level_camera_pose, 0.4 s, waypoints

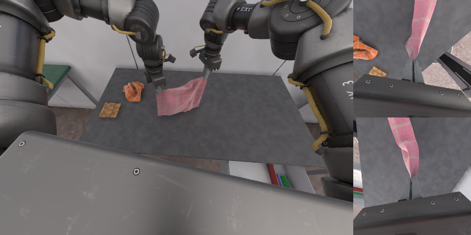R 150 428 499, -1 100 -1, -41 1 91, 2. L -85 428 394, 0 100 0, 41 0 -91, 2. Base. Head 12 60. Camera 1522, 0 87 50, 100 0 0
R538607375499600499459501591002 L479607348500600500541500409002 B500500500 E500500

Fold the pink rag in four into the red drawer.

R537607376499600500458500591000 L478607348500600500543500410000
